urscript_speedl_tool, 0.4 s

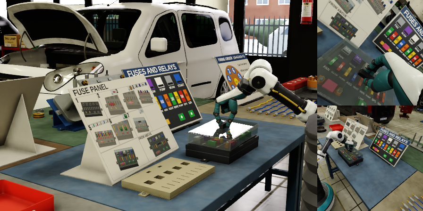R 237 352 1499, -3 100 7, -87 -6 49, 8, tips 17 35 125, 24 59 126, 8 58 126, -10 43 56, -22 42 51. Base. Camera 457, 0 19 98, 100 -1 0

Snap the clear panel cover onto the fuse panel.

speedl(in_tool([-0.003, 0.000, 0.005, 0.04, 0.02, 0.03]), a=5)
rq_move(255)
set_thumb([0.000, 0.000, 0.000])
set_index([0.000, 0.000, 0.000])
set_middle([0.000, 0.000, 0.000])
set_ring([0.000, 0.000, 0.000])
set_little([0.000, 0.000, 0.000])
set_base([0.000, 0.000, 0.000])
